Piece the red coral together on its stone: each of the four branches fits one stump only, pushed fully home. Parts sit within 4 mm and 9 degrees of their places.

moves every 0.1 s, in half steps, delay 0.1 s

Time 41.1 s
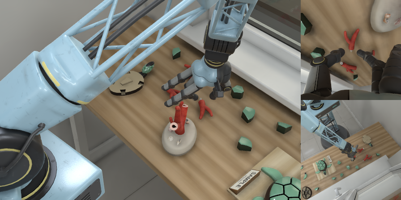C545 R543724479496598520401498487036t500469676i530622659m500528678r470624657e535562399

R498504499
R497510501498500499500
R496512501
R495512503
R496512501
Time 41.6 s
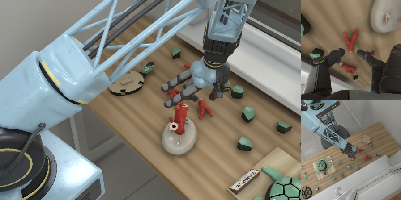C545 R542726480496598519401498487036t500469676i530622659m500528678r470624657e534563401

R497512501
R497510501
R499510502
R500510500
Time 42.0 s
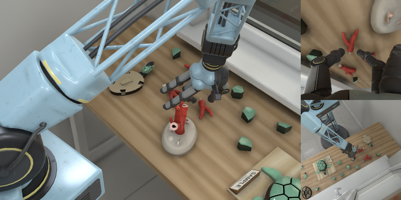C545 R542728480496598519401498487036t500469676i530622659m500528678r470624657e534564402

R500510500
R500508500
R499508502
R501510503
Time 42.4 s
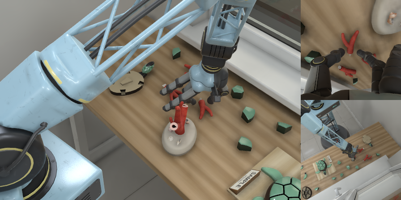C545 R542730480496598519401498487036t500469676i530622659m500528678r470624657e535566403

R500510500
R500510500
R500510500
R500500500
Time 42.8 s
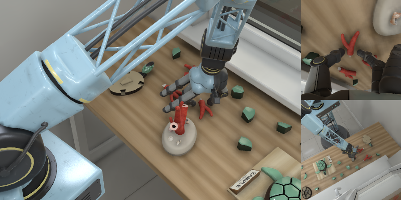C545 R542732480496598520401499487035t500470676i530622659m500528678r470624657e535567404

Rt500499500
hold
hold
hold
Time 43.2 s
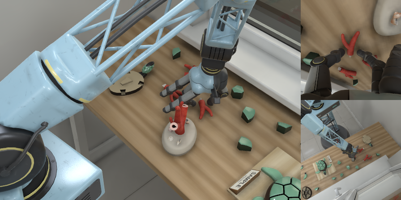C545 R542732480496598519401499487036t500469676i530622659m500528678r470624657e535567404

hold
R500502500t500501500i500503498m500499500
R500504500t500504500m500496500
hold
Rt500504500m500496500
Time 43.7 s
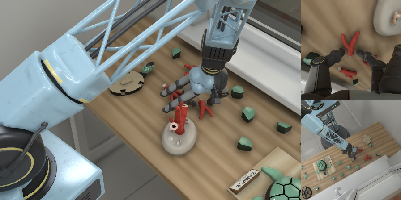C545 R542732480496598520401499487032t500471676i530624657m500526678r470624657e535567404

Rt500505500m500496500
Rm500496500
Rt500505500m500496500
Rt500505500m500496500
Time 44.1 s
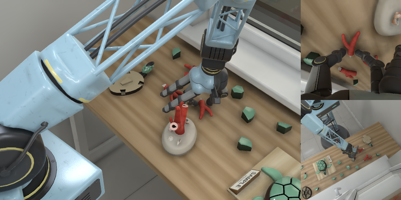C545 R542732480497598520401499487024t500474676i530625657m500522678r470624657e535566404

Rt500505500m500496500
Rt500505500m500496500
Rt500505500m500496500
Rt500501500m500499500
Rt500511496i500497503m500483493r500498501
Rt500522490i500493506m500467483r500495504
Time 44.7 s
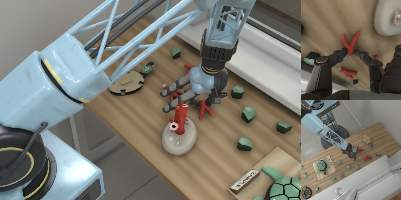C545 R542732480497598520401499487018t500477676i530625657m500518678r470624657e535566404

Rt500531485i500493506m500457474r500493506
R498502499i500492506m500459475r500492506
R498490499i500492506m500458475r500492506
R498478499i500492506r500492506
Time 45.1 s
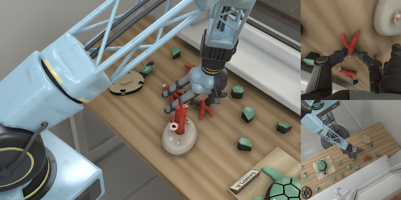C545 R542732480496598519401499487013t500480675i530617664m500516677r470616664e535566404

R498464499499500502500t500524489i500492505m500464480r500492505
R499456496497502503500t500519492i500492505m500471486r500492505
R499444491496504507500t500514495i500492505m500479491r500492505
R496432486496508511500t500513495i500492505m500480491r500492505
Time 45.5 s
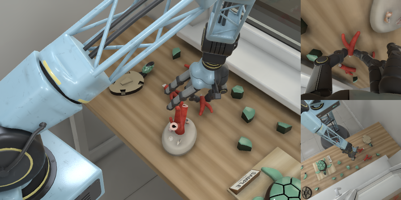C545 R541724480495598518401497488014t500479675i530607670m500516677r470607670e534562399

R495420482495510517500t500515495i500492505m500477490r500492505
R494412477493514523500t500518493i500493503m500473487
R493410475490516526500t500521491i500496502m500469484
R492410470489518528500t500524489m500465481r500499500
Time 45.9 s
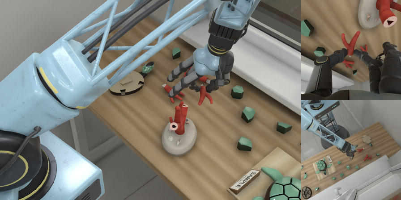C545 R540708476485598515401485497014t500479676i530598675m500516677r470599675e536556384

R491410468491516529500t500527487i500497501m500461477
R490412465491516529500t500529485i500498501m500458474
R488414463489516528500r500498501
R487414460489518528500i500499500r500497501
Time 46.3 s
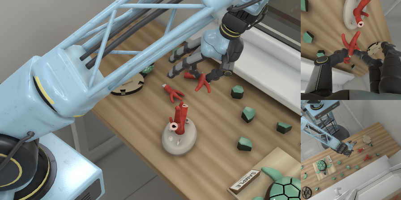C545 R538690469469594512406467510013t500480675i530595676m500516677r470598675e536552372

R488418459489518528500t500528486m500457474
R487420454491518529500
R485426454491516531500
R482430450489518530500
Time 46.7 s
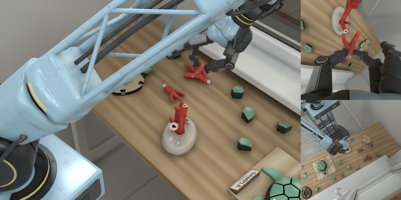C545 R535673461453588511415452523013t500480675i530594676m500516677r470595676e534547362

R482436449489518530500
R481442446489518530500
R482452444488518532500
R482460442487520534500
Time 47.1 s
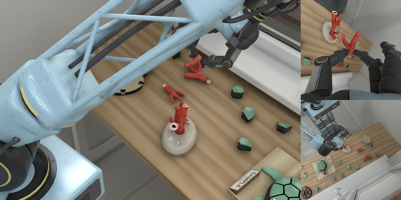C545 R531660450438578512430439537013t500480675i530594676m500516677r470595676e532544352

R480472442489520534500
R480482442490520532500
R480494442488520532500
R480502443488520532500
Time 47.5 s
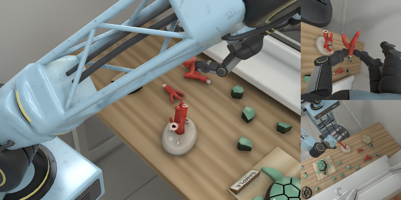C545 R527654439425564516451429551013t500480675i530594676m500516677r470595676e532545343

R482514444488520532500
R484524445490518532500t500523489i500499501m500463479r500498501
R482534449488518532500t500518492i500495502m500470485r500494502
R483542453488520532500t500513495m500478490
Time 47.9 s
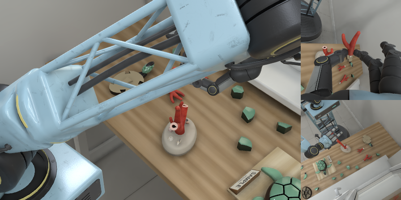C545 R523657428415548523475425562013t500480675i530594677m500516677r470594676e536552334

R484550457489520530500t500512496i500498501m500479491r500498501
R486556458491518531500i500502499r500502500
R487562462489518530500
R489564467489518530500i500503499r500502499
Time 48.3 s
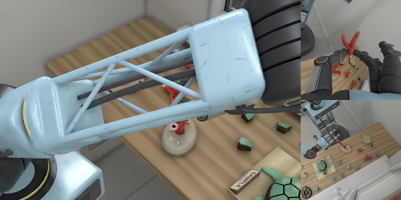C545 R519667419410531532500428569014t500479676i530592678m500516677r470592678e542564326

R491564474490516524500
R491562481492514520500r500501499
R495556490494510513500t500515494m500477490r500502499
R495550494497506510500t500514495m500480491
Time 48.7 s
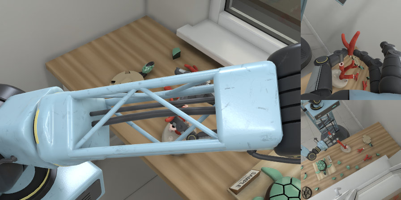C545 R517679415410517541520434573014t500479676i530594677m500516677r470593677e548577322

R500540500499504504500t500515494m500477490
R501532504t500514495m500480491
R502522507498500499500t500515494m500477489
R500516508t500514495m500480491
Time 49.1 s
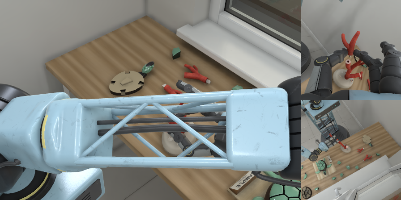C545 R518687415411515543524435573014t500479676i530594677m500516677r470594676e551584322

R501508504
hold
hold
hold
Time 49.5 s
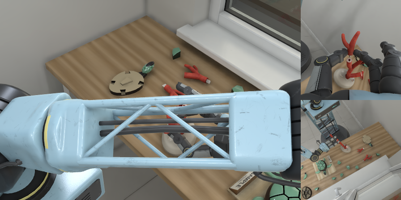C545 R518689415411515542524436573014t500479676i530594677m500516677r470594676e552585323

R498508506502502501500
R497514510503504503500
R498520512505504504500
R498520512505504504500
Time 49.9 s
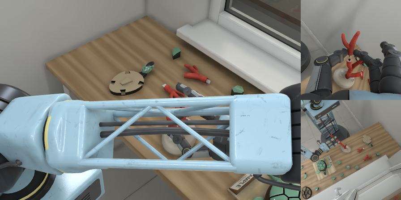C545 R517690417411514544526435572014t500479676i530594677m500516677r470594676e553589322

R498516512
R500510508
R501506504
hold
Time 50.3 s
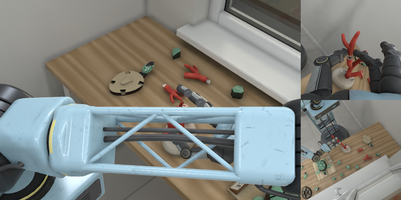C545 R517693419412512545527434570014t500479676i530594677m500516677r470594676e554592323

hold
R500498500
hold
hold
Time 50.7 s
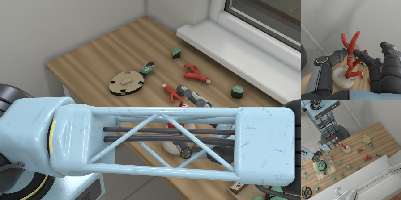C545 R517694419412512545527434570014t500479676i530594677m500516677r470594676e554592323

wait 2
R501500503499498502500
hold
R501502504
hold
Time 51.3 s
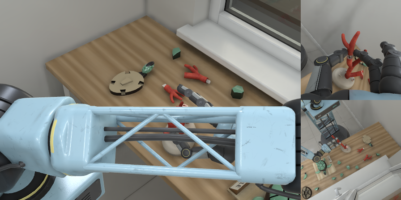C545 R518694419411511544527435571014t500479676i530594677m500516677r470594676e555593324

R501504504
R501504504
R501506504
R501506504
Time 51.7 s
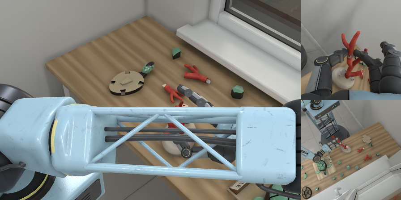C545 R518695420411511544527435571014t500479676i530594677m500516677r470594676e555594324

R502508507
R502508507
R500506506
R501506504
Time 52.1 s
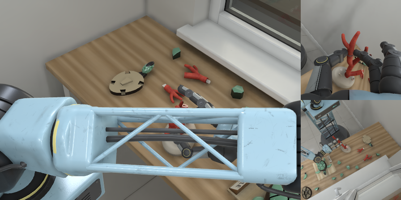C545 R518696421411511544527435571014t500479676i530594677m500516677r470594676e556596325

R501504504
R501504503
R501502503
Rt500515494m500477489
Rt500518493m500473487
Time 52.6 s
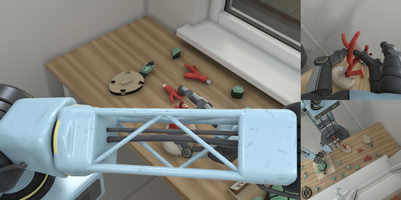C545 R518697422411511544527435571014t500479675i530594677m500516677r470594676e556596326

R499502502t500521491m500469484
Rt500524489m500465481
Rt500526487m500461477
Rt500529486m500457474
hold
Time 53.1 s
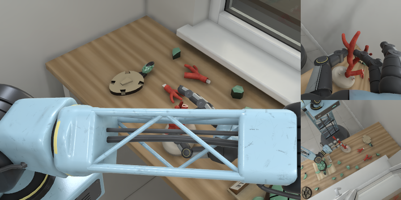C545 R518697422411511544527435571013t500480675i530594677m500516677r470594676e556596326

R500500500
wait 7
Rt500527487m500459475
Rt500513495m500479491
Rt500499500m500499500
Rm500501500
hold
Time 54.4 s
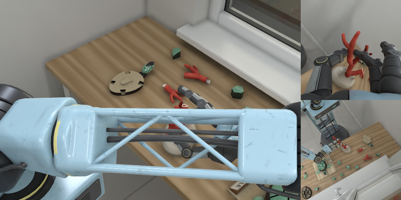C545 R518697422411511544527435571017t500478675i530594677m500518678r470594676e556596326

Rt500500499
Rt500499500m500500499
Rt500496500m500503500
Rm500504500
Rt500497500m500503500
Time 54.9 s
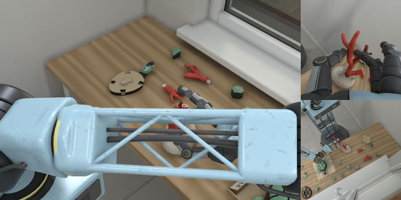C545 R518697422411511545527435571022t500475675i530594677m500520678r470594676e556596326

Rt500499500m500501500
R507500498i500509496m500502500r500509496
R516502496t500501500i500517491r500517491
R528502496499500497500i500519489r500520488
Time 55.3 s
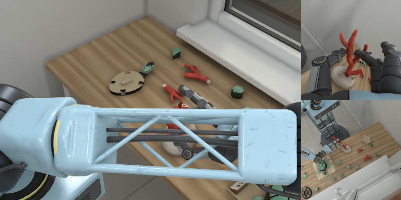C545 R520697421411511545527435571025t500474675i530601674m500523678r470602673e556597326

R537500497t500500501i500516490r500516489
R538498512499504491500i500513490m500501500r500515489
R532500531499510483500i500511491
R526500552499514475500i500508493r500507494
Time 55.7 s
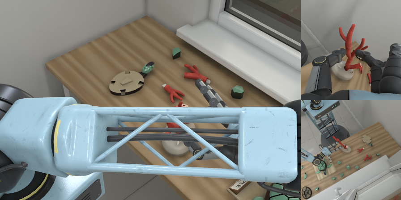C545 R527697424413517547525434570027t500474676i530619662m500524678r470622660e556594327

R522500565497516468500
R523498576496518465500r500502498
R521496580496518465500
R521496582496518465500
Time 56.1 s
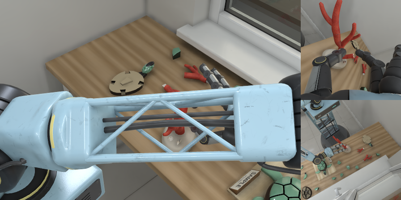C545 R532698438425536555518430569027t500474676i530624657m500524678r470625657e554585331

R520496584496518465500
R519496588496518465500
R517498587494518467500
R519498588494518467500
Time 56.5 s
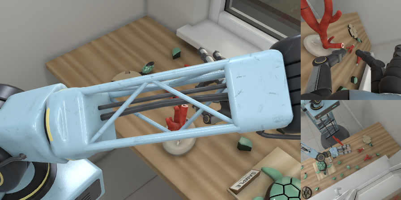C545 R536698456442553561510430570027t500474676i530624657m500524678r470625657e551576338

R516498589494518467500
R516502589492518464500
R515504586492518466500
R511506585490518465500
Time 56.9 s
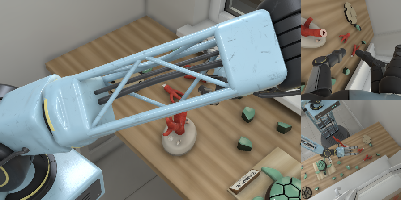C545 R540699473462568563502432574027t500474676i530624657m500524678r470625657e548568351

R512508583490516465500
R511512581488516465500
R508516576488516465500
R505516566489516467500
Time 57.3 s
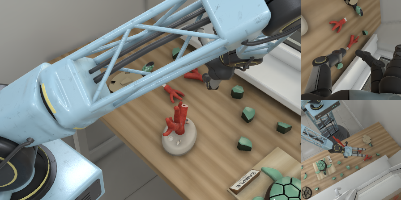C545 R543701489486579560495439579027t500474676i530624657m500524678r470625657e542560372

R504514556489514469500
R502514547489512474500
R502514542489510474500
R499518537489510476500e431476606
